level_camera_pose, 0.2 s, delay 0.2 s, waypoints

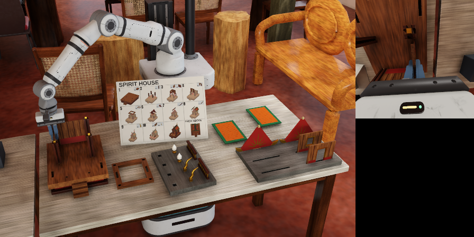R -546 956 1431, 1 100 0, -96 0 -28, 6. Base. Camera 1105, -1 52 85, 100 2 0
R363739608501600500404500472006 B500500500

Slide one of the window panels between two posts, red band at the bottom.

R364737608500600500404500473000 B500500499
